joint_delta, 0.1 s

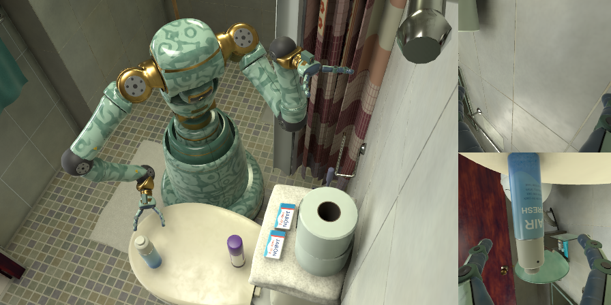R joints 50 64 -120 111 -49 -91 51, 303 -301 113, 90 -30 -31, 32 95 1, 80, tips 0 -46 96, 0 45 97. L joints 67 10 1 138 0 -98 -81, 454 217 619, 98 15 9, -15 99 -8, 83, tips 0 64 87, 0 -64 87. Torso joints 166. Camera 951 -214 1284, -55 18 -82, 43 90 -9

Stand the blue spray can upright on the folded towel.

R494493509469499489513500t500500500i500500500 Lt500500500i500500500
